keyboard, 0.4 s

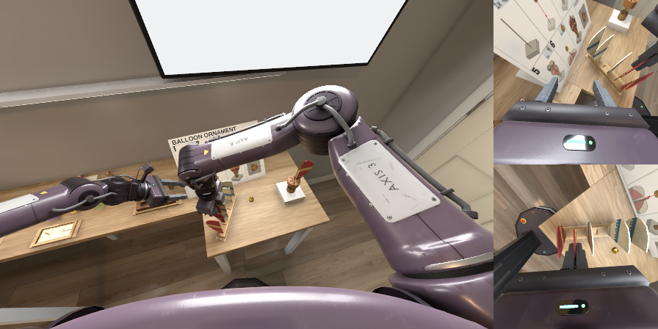R -116 578 268, 3 100 0, 21 0 98, 2. L -266 561 344, 57 69 44, 61 0 -79, 68. Base. Camera 738, 0 76 65, 100 0 0

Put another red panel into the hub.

R> d43 r80 w11 e4 x2
